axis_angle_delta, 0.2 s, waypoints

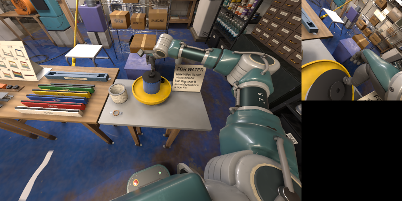R 666 -197 215, 14 1 -99, 99 4 14, 60, tips 18 9 124, 21 84 126, 4 84 125, -12 85 122, -28 86 110. Base. Camera 125 -25 599, 57 -18 -80, -31 -95 0

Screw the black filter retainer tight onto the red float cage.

position: -4.2 -2.0 -0.5; rotation: -0.38 -0.86 0.32 0.6; gripper: 6.1; thumb: -0.4 -0.1 0.0; index: 0.0 0.0 0.0; middle: 0.0 0.1 0.0; ring: 0.0 -0.1 0.0
base: 0.0 0.0 0.0
